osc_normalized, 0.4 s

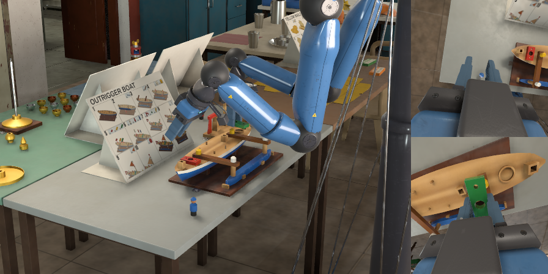R 487 -77 136, 1 0 -100, -13 -99 0, 31. L 410 420 263, 57 1 -82, 0 -100 -1, 30. Base. Camera -561 1890 901, 48 -81 -35, -86 -51 0

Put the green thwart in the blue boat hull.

[0.103, 0.498, -0.041, -0.002, 0.012, 0.157, 0.58, 0.000, 0.000, 0.000, 0.000, 0.000, 0.000, 0.36, 0.000, 0.000, 0.000]
